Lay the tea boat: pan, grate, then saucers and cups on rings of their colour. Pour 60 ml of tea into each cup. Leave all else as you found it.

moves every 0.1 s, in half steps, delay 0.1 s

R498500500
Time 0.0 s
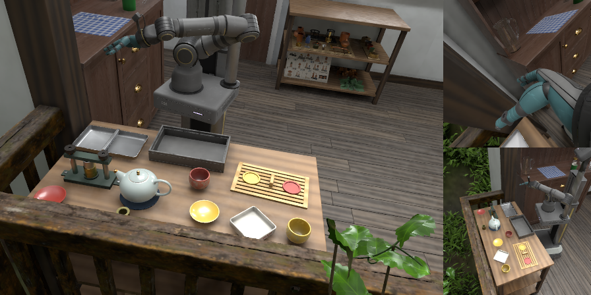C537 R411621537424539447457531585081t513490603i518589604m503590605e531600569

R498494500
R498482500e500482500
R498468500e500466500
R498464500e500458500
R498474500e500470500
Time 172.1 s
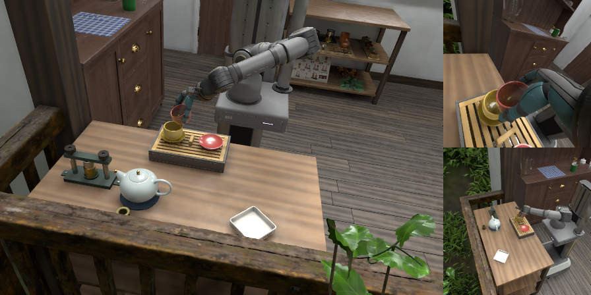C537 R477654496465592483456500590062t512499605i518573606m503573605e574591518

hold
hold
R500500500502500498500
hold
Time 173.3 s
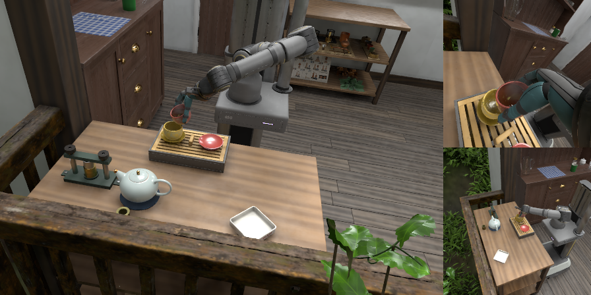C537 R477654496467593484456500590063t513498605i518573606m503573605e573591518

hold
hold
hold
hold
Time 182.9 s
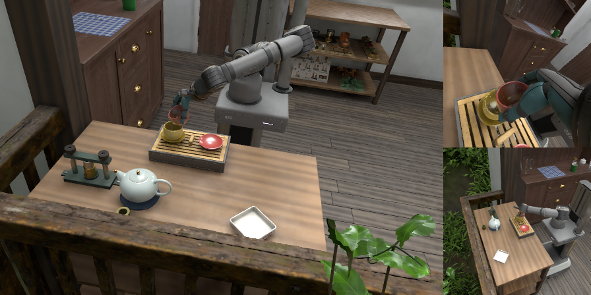C537 R476654496472595487456500590061t513499605i518573606m503573606e569590516

hold
hold
hold
hold
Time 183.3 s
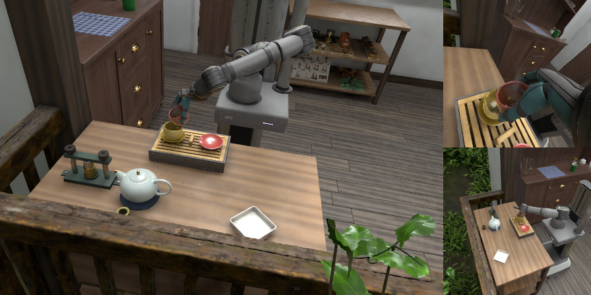C537 R476654495472595487456500590061t513499605i518573606m503573606e569590516

hold
hold
hold
hold
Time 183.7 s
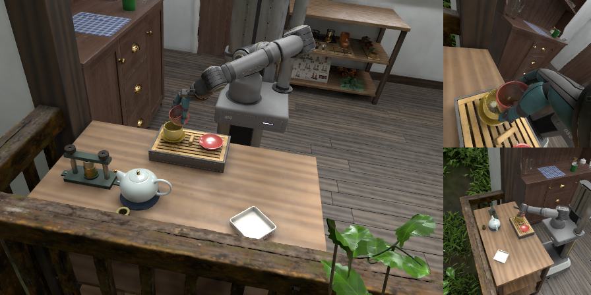C537 R476654495472595487456500590061t513499605i518573606m503573606e569590516

hold
hold
hold
hold
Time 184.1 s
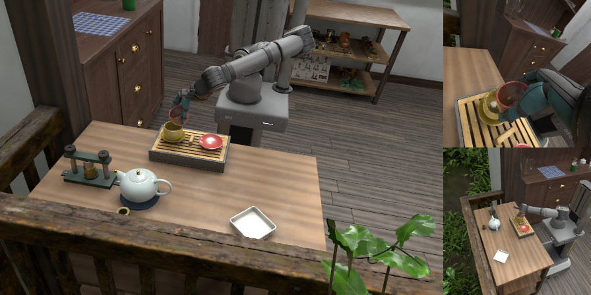C537 R476654495472595487456500590061t513499605i518573606m503573606e569590516

hold
hold
hold
hold
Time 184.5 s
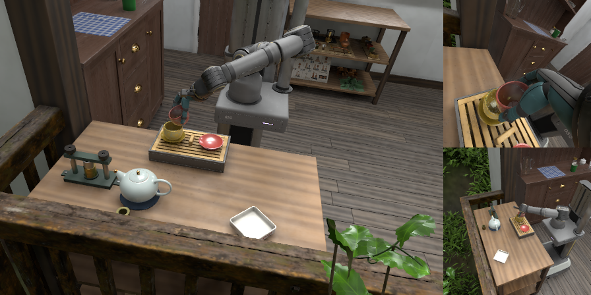C537 R476654495472595487456500590061t513499605i518573606m503573606e569590516

hold
hold
hold
R500498500497500504500
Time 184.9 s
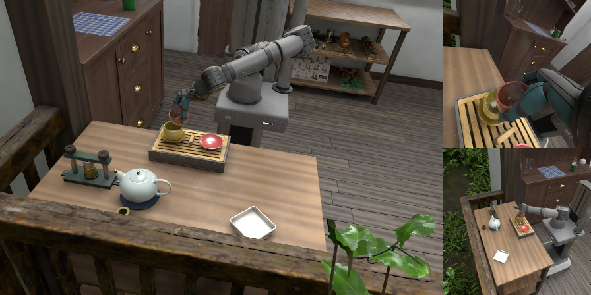C537 R476654495472595487456500590061t513499605i518573606m503573606e569590516

R500498500497500508500
R500498502495500509500
R498500502494500511500
R498500500492500513500
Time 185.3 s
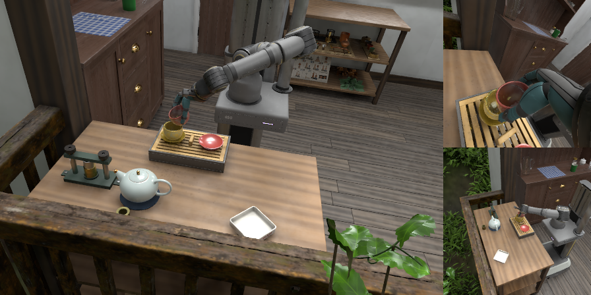C537 R476654495469594485456500590061t513499605i518573606m503573606e571591516

R498500500494500515500
R500500500494500513500
R500500500494500513500
R500500500492500513500
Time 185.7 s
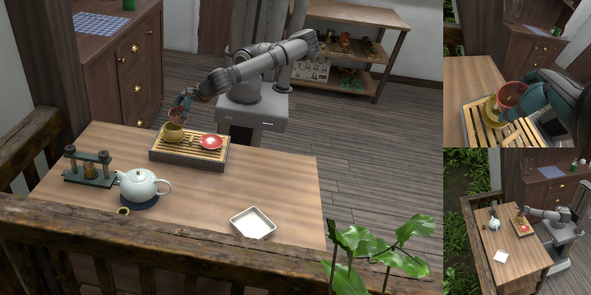C537 R476654495461590481456500590061t513499605i518573606m503573606e574593517

R498500500492500513500
R498500500492500513500
R496500499494500513500
R496500497494500515500
